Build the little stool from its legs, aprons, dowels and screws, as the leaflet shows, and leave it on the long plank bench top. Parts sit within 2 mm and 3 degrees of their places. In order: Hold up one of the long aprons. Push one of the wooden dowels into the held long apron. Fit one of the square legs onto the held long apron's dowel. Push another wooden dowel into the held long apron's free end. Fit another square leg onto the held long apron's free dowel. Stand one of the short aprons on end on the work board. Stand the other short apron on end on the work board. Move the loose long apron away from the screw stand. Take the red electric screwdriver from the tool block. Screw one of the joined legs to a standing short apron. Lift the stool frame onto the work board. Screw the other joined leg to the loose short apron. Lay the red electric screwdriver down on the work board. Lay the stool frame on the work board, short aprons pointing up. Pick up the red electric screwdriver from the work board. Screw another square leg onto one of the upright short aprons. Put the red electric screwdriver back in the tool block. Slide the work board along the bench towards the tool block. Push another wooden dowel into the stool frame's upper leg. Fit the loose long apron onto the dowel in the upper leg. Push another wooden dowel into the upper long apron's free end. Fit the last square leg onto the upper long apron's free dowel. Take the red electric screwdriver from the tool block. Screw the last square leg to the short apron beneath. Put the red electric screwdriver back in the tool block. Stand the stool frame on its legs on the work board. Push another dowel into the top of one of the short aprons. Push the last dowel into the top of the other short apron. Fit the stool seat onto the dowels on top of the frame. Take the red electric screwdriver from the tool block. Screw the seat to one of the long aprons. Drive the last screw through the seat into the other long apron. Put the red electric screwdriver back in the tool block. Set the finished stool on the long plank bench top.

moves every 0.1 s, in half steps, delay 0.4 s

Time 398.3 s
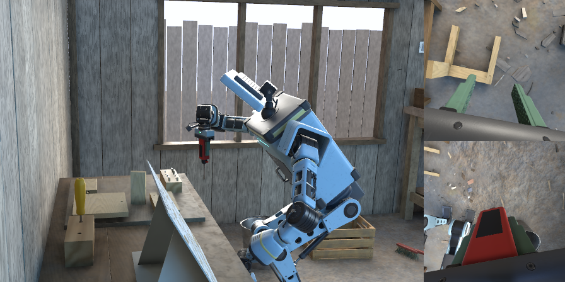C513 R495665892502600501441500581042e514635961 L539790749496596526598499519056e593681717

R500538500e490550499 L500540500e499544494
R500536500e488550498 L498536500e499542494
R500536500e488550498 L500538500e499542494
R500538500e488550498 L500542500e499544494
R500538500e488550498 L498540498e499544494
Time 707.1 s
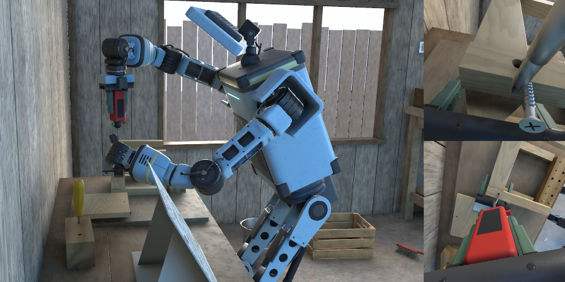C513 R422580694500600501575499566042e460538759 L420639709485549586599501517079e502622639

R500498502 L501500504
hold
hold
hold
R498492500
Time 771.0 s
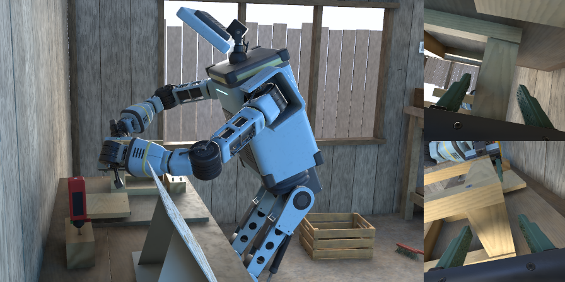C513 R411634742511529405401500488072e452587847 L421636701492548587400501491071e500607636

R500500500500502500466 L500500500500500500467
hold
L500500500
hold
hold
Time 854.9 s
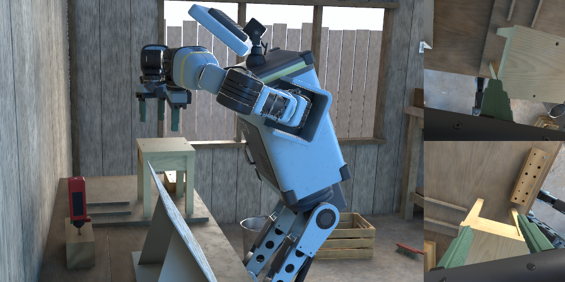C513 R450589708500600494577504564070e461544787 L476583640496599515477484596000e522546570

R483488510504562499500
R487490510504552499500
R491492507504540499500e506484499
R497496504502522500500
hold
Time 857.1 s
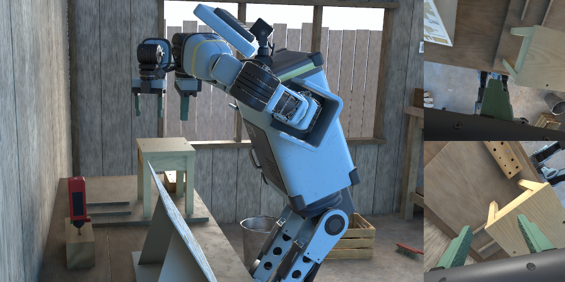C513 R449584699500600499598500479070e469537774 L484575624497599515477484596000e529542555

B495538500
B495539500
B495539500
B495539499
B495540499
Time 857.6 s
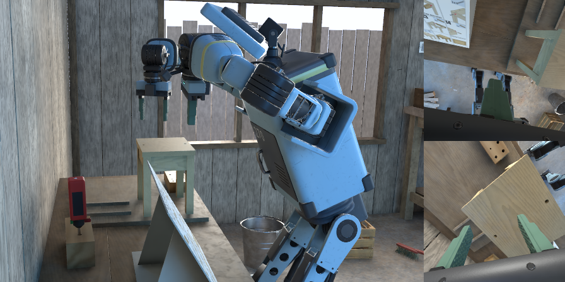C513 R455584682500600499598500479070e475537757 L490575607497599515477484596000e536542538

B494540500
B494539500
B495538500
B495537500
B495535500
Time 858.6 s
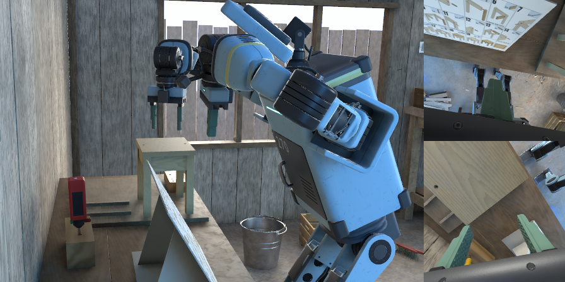C513 R469584643500600499598500479070e490537718 L504575568497599515477484596000e550542499

B497522500
B497519500
B498516500
B499513500
B499509500
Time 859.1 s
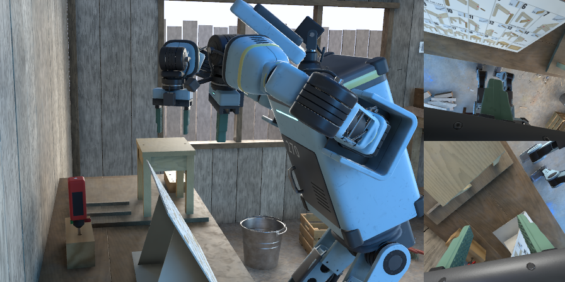C513 R475584627500600499598500479070e496537700 L510575551496599515477484596000e556542482

B499506500
hold
B500501506
B500500518
L500500500 B500500533
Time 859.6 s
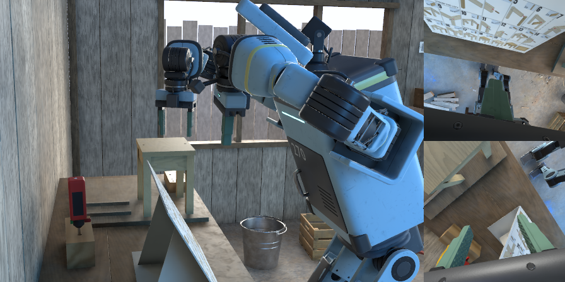C513 R478584620500600499598500479070e498537695 L512575545497599516477484596000e558542476

B500500547
B500500558
R500500500 B500500566
B500500571
B500500573
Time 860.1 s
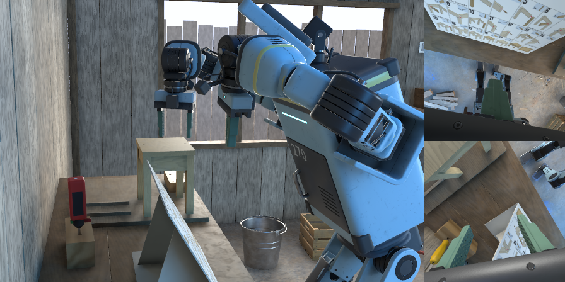C513 R477584612500600499599500486070e491537685 L517575539496599515470484594000e570542473

B500500572
B500500567
B500500558
B500500547
B500500534
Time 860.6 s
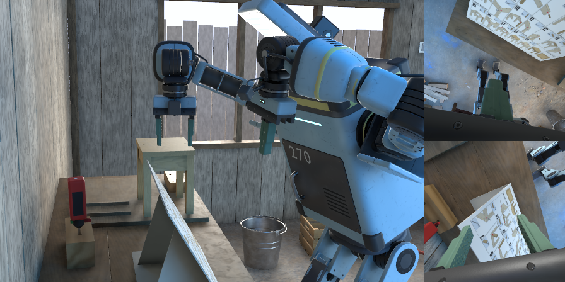C513 R481584581500600499599500511070e475537655 L537575521492599514447484584000e606542470

B500500519
hold
hold
hold
hold
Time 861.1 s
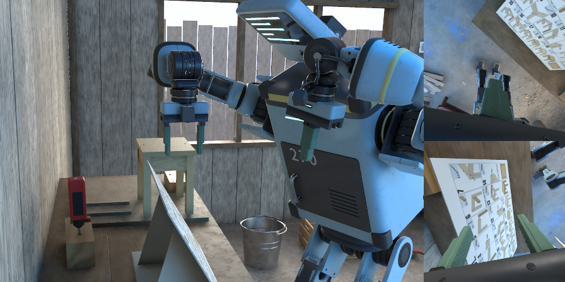C513 R487584561500600499596500528070e469537636 L554575512489599512434484573000e626542473

hold
R474498503
R443496510
R415496515
R399496515
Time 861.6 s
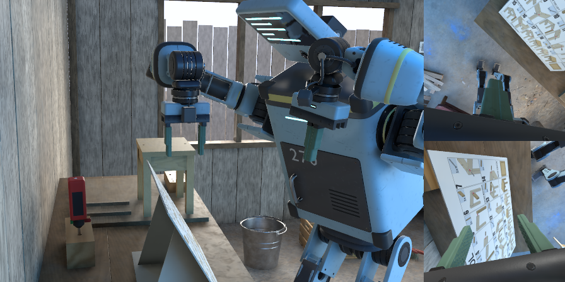C513 R488584560500600499596500529070e469537635 L555575511490599512433484573000e628542473

R389498517
R389504517
R389514517500500500500
R389524517e496514497
R391536516
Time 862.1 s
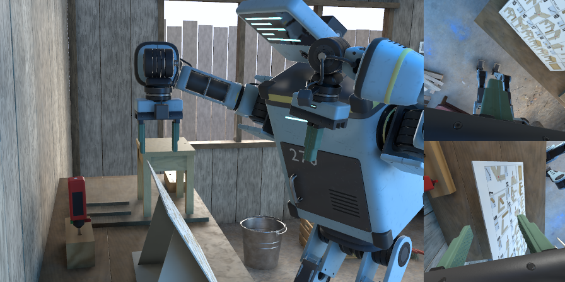C513 R468583563501600499596500529070e467540640 L555575511489599512433484573000e628542473

R395544516
R401552515
R405550513500498500500
R421542511
R440532506
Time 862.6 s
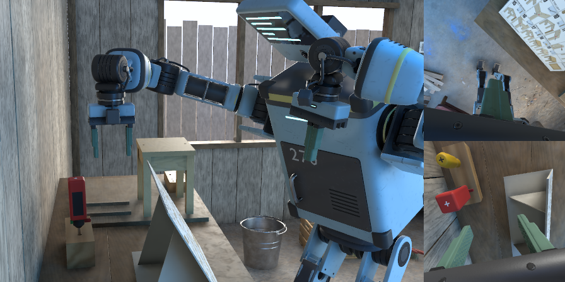C513 R439589568501600499596499529070e466545640 L555575511489599512433484573000e628542473

R468516502
hold
hold
R500500500
R500504500
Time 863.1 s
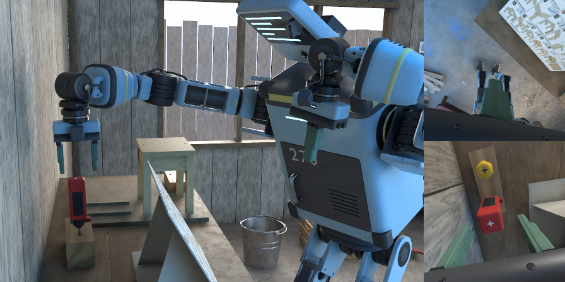C513 R418600571501600499595499530070e465552632 L555575511490599512433484573000e628542473

R500522498
R499544496502500500500
R499564496
R499570496
R502566498502500500500
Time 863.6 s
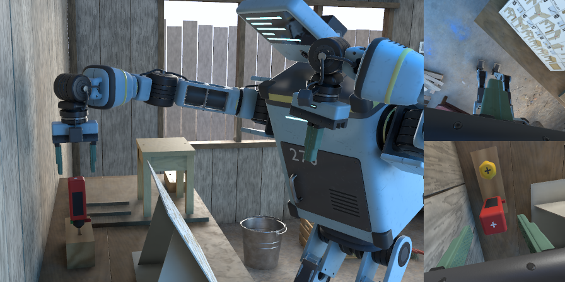C513 R417601571501600499595500530070e465553632 L555575511489599512433484573000e628542473

R500556500
R500546500
R500538500
R502522500
hold
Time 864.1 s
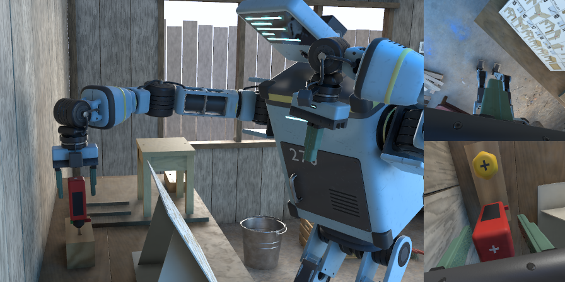C513 R417618570501600501595499530070e465561630 L555575511490599512433484573000e628542473

R500500500
R500500500500500500460
hold
hold
hold
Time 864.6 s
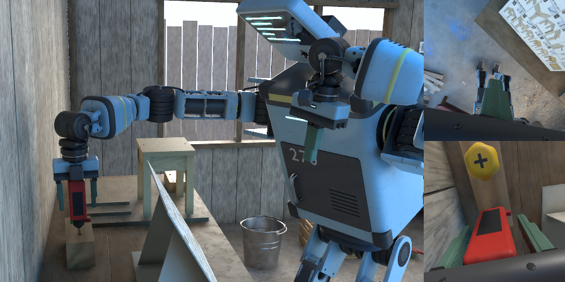C513 R417624570501600501595499530070e464564631 L555575511489599512433484573000e628542473

hold
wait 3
R498472500
R498442498
R498418498
R502414498
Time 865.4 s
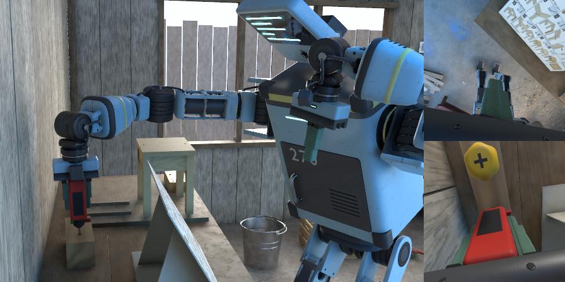C513 R417624570501600501595499530042e464564631 L555575511490599512433484573000e628542473

R508410497500500502500
R516404498e508450503
R528396498e509446505
R538390497e511446507
R544388498e515444506
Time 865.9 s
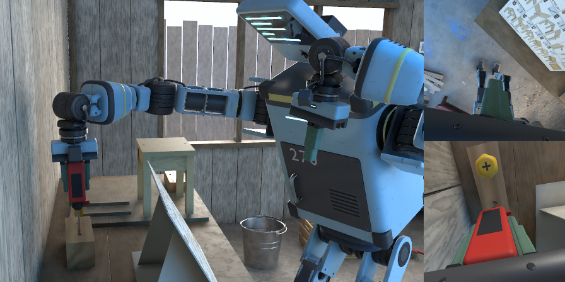C513 R417607570501600501595499530042e465555630 L555575511490599512433484573000e628542473

R542392498
R536404497
R528430498
R516458498
hold
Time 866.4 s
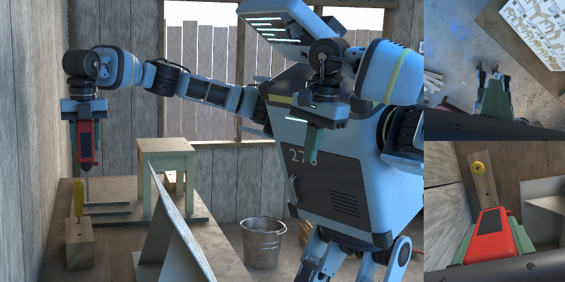C513 R425582570501600501595499530042e468544632 L555575511490599512433484573000e628542473

hold
hold
B500500499
B500500492
B500500479
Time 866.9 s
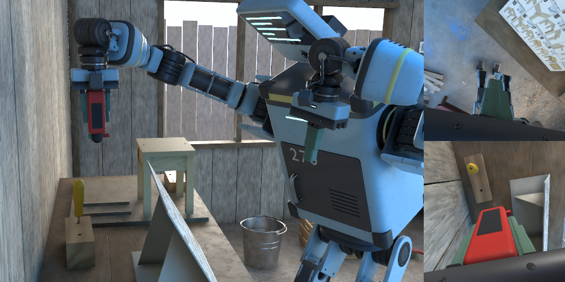C513 R431566569501600501595499530042e470536631 L555575511490599512433484573000e628542473

B500500464
B500500451
B500500440
B500500432
B500500428
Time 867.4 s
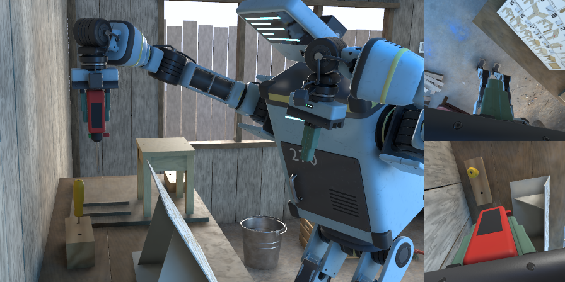C513 R430566574501600501596499527042e471536634 L552575512490599512435484574000e624542473

B500500427
B500500430
B500500435
B500500444
B500500455
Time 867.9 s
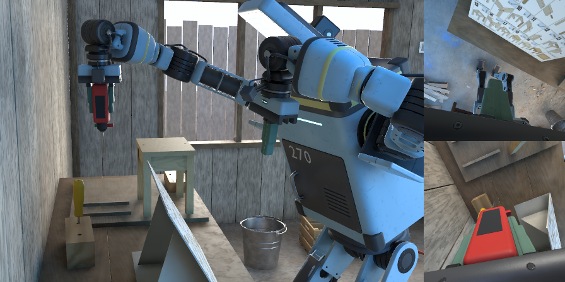C513 R427566613501600500600499505042e480536662 L531575525493599514454484587000e593542470

B500500469
B500500484
B500499496
B501496500
B501493501
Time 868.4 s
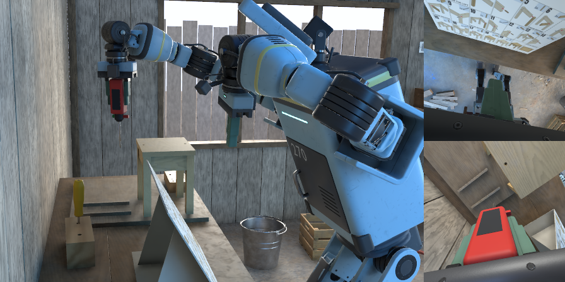C513 R432566651501600500598499482042e495536687 L514575542496599515474484595000e562542475

B501489500
B502485500
B503482500
B503479500
B503475499
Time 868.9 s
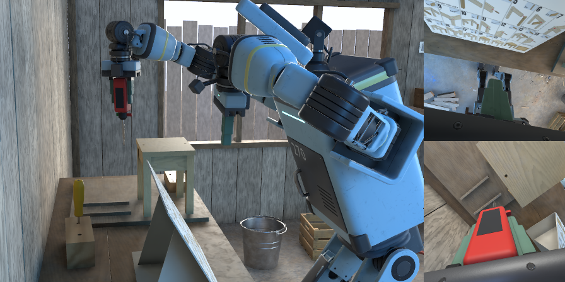C513 R433566656501600500598499480042e496536691 L512575546497599516477484596000e557542477

B504472499
B505470500
B505468500
B505466500
B505465500
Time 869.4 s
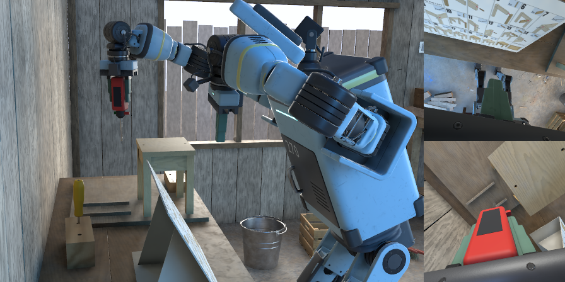C513 R429566666501600500598499479042e493536701 L508575555497599516477484596000e554542487

B505463500
B505462500
B506461500
B506461500
B506461500
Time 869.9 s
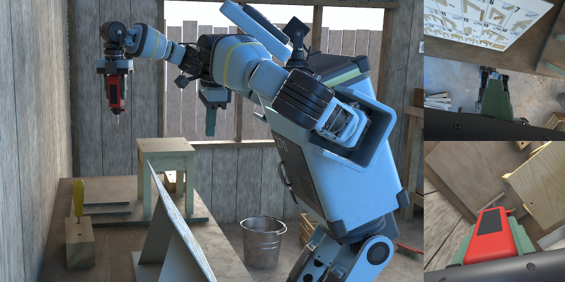C513 R423566683501600500598499479042e487536718 L502575572497599515477484596000e547542504

B505461500
B505461500
B505463500
B505465500
B505466500
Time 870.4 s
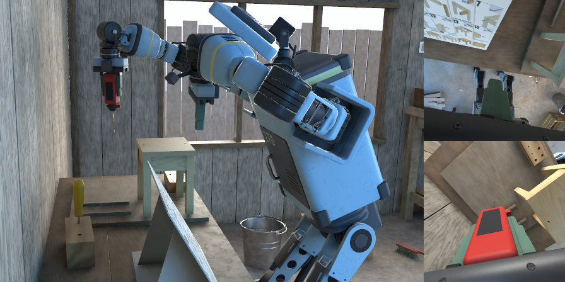C513 R415567703501600500598499479042e479536737 L494575592497599515477484596000e540542523

B505468500
B504470499
B504473499
B503476500
B503480500
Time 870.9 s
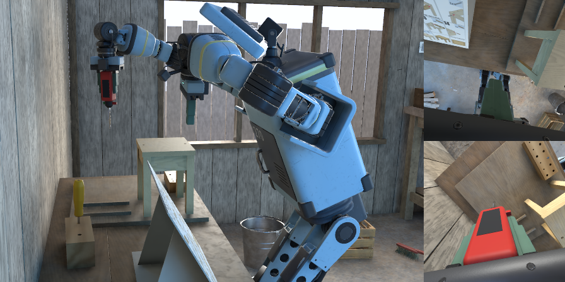C513 R408566722501600500598499479042e472536756 L488575611497599515477484596000e533542542

B503483500
B502486500
B501489500
B501492500
hold
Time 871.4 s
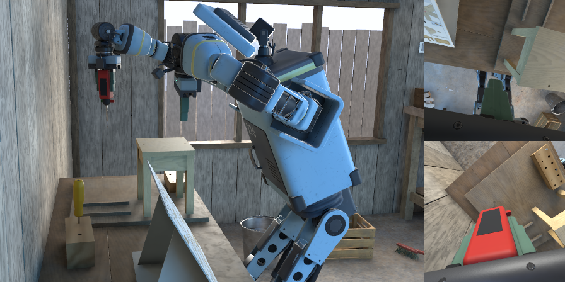C513 R404567736501600500598499479042e468536770 L483575625497599515477484596000e528542555

hold
hold
hold
hold
hold
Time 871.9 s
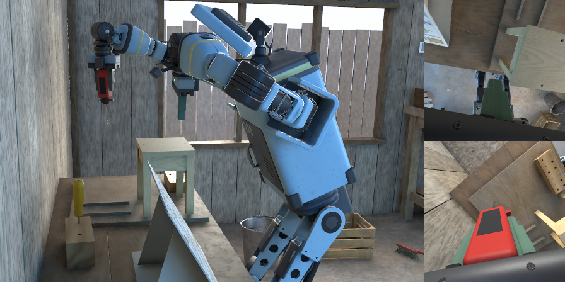C513 R402566741501600500598499479042e466536775 L481575630497599515477484596000e526542561

hold
hold
R527512503500490500500
R553526507500480500500
R577540514498470500500
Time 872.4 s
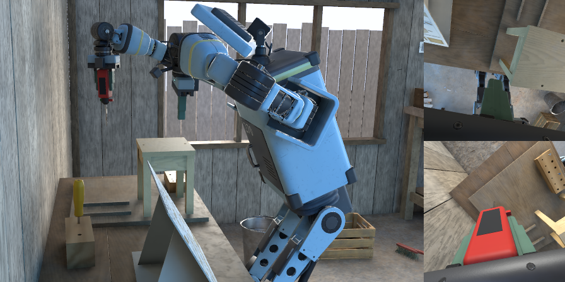C513 R402566740501600500598499479042e466536774 L481575629497599515477484596000e526542560

R589546514498464500500
R599552515500460500500
R603554515500458498500
R605556514498458498500e546530575
R605556514498458498500e547528566
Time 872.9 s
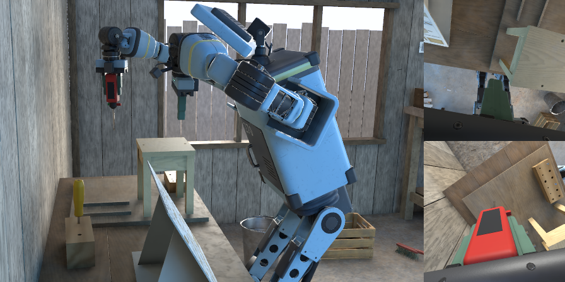C513 R411572741500600500600500492042e469539787 L481575629497599515477484596000e526542560

R605556516500458498500e549530562
R605558516500458498500e546536554
R603554515500460498500e547530548
R599552513500460498500
R584546511500466498500
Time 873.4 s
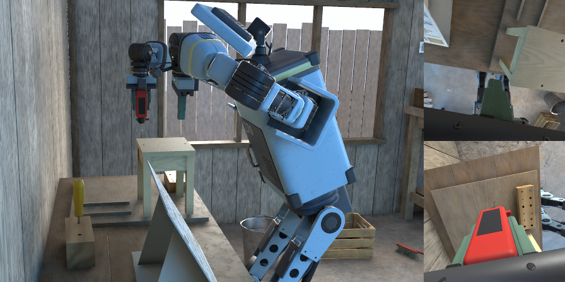C513 R441589746500600500594500533042e483549811 L481575629497599515477484596000e526542560

R566534507498474500500
R537518505498486500500
hold
hold
R500498498
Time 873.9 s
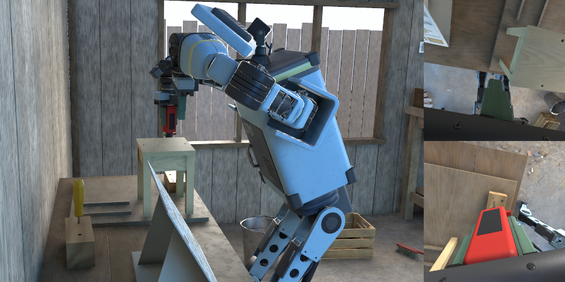C513 R464602749500600500579500561042e493556820 L481575629497599515477484596000e526542560

R500500498
R502508500502498500500
R502518500
R500522498
R500518498
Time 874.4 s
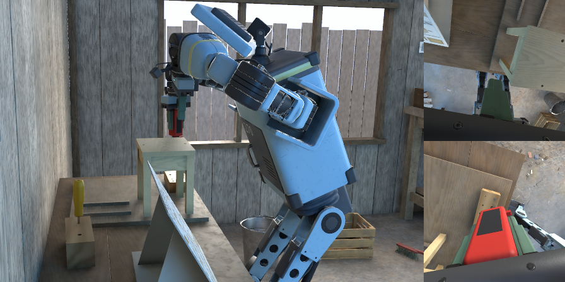C513 R468604750500600499575500566042e495557822 L481575629497599515477484596000e526542560

R500510500
hold
hold
hold
R500500500
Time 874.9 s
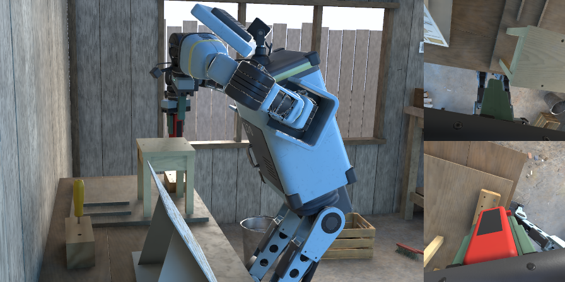C513 R468609749500600500575500567042e495559822 L481575629497599515477484596000e526542560

R500504500
R502506500
R502508500
R500506500
R500506500500500498500
hold
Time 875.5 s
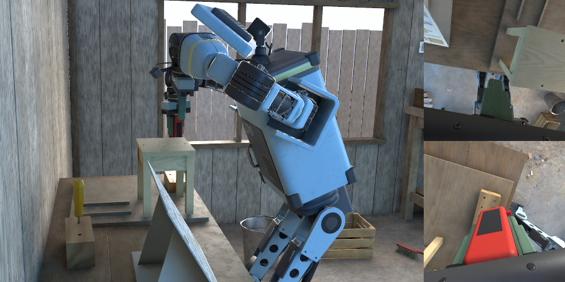C513 R468610749500600500575500567042e495559822 L481575629497599515477484596000e526542560

hold
hold
hold
hold
hold
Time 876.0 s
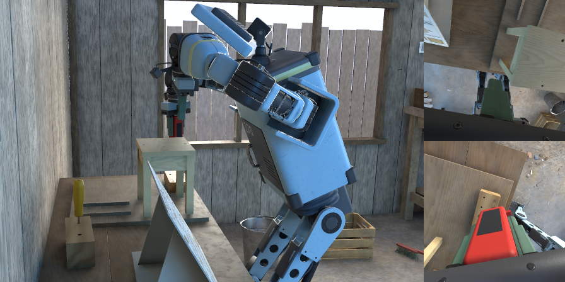C513 R468610749501600500575499567042e495559822 L481575629497599515477484596000e526542560

hold
hold
hold
hold
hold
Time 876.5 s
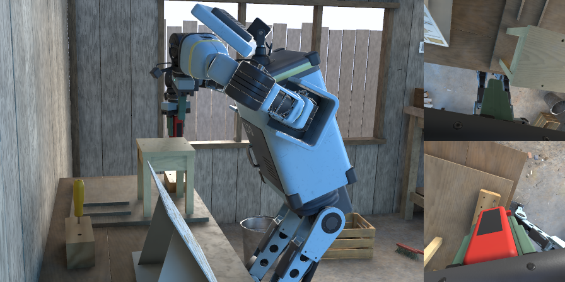C513 R468610749501600500575499567042e495559822 L481575629497599515477484596000e526542560

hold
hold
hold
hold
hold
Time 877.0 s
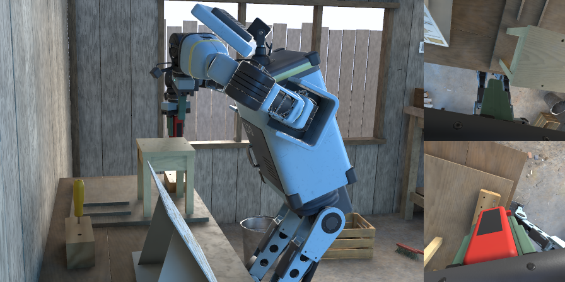C513 R468610749500600500575500567042e495559822 L481575629497599515477484596000e526542560

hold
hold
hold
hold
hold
